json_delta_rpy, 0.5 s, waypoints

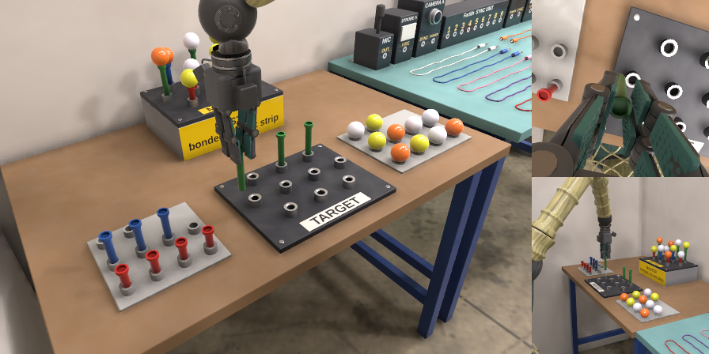R 711 14 144, 1 0 -100, -29 -96 -1, 17. Camera 257 475 514, 54 -63 -56, -78 -63 -4

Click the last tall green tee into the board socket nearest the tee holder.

{"arm": {"position": {"x": -12.2, "y": -21.3, "z": -10.5}, "rotation": {"roll": -0.1, "pitch": 0.7, "yaw": 0.4}, "grip": 0.00}}
